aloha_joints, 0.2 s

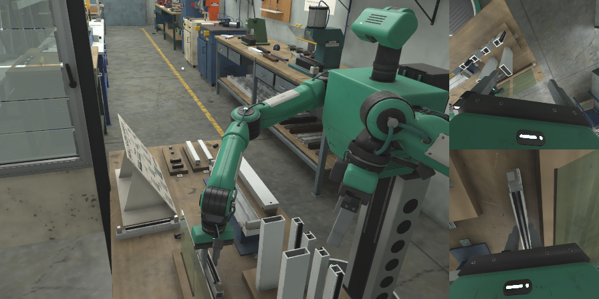R joints 81 -12 -101 48 -95 75 -29, 666 162 845, 9 0 -100, 100 2 9, 22. L joints 109 79 -82 109 95 -102 -9, 508 470 1186, 23 0 -97, 63 76 15, 110. Torso joints 646. Base. Camera 863 888 1577, -28 -85 -44, -95 30 2
[1.898, 1.371, -1.430, 1.909, 1.662, -1.780, -0.163, 1.00, 1.407, -0.213, -1.768, 0.834, -1.666, 1.301, -0.504, 0.20, 0.646, 0.000, 0.000, 0.000]

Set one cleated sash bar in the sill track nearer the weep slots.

[1.898, 1.371, -1.430, 1.910, 1.662, -1.780, -0.161, 1.00, 1.457, -0.122, -1.760, 1.022, -1.664, 1.326, -0.415, 0.11, 0.646, 0.000, 0.000, 0.000]
